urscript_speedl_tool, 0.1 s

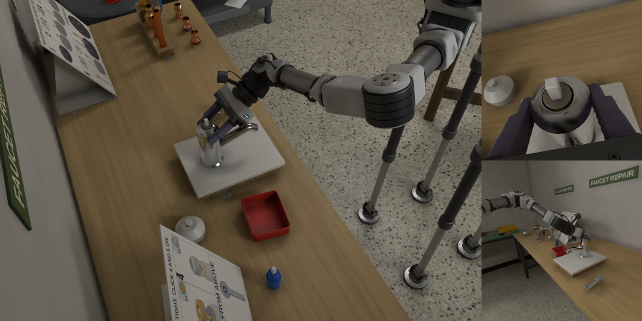R -124 911 838, -73 57 -36, -44 0 90, 57. Base. Camera 1068, -3 78 63, 100 4 0

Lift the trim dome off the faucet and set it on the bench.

speedl(in_tool([0.049, 0.000, -0.034, 0.00, 0.00, 0.00]), a=5)
rq_move(145)
set_base([0.000, 0.000, 0.00])
